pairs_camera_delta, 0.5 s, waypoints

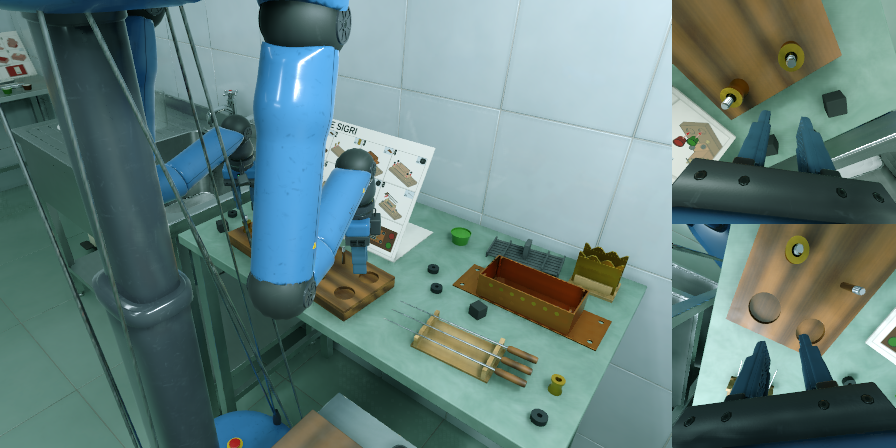R 53 82 1035, 7 86 51, 10 -52 85, 36. L -246 -58 1316, 0 78 62, -100 2 -2, 33. Base. Camera 704, 0 -86 -51

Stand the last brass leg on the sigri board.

R: position x=+174 y=+34 z=-80 rotation rx=-2.3 ry=+13.9 rz=-1.3 grip=+3 | L: position x=+0 y=+0 z=+0 | base forward=+0 left=+0 turn_left=+0.0
